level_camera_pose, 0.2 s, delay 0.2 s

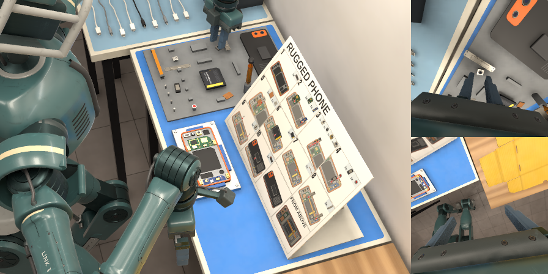R -24 1106 624, 0 100 0, 14 0 -99, 110. L 67 1321 1354, -11 99 -9, 62 0 -79, 25. Base. Camera 1360, 2 79 61, 100 -2 0
R494777406500600500514500401110 L517830588489599491562500421025 B500500500

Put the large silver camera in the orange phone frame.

L517833588489599491562500421022
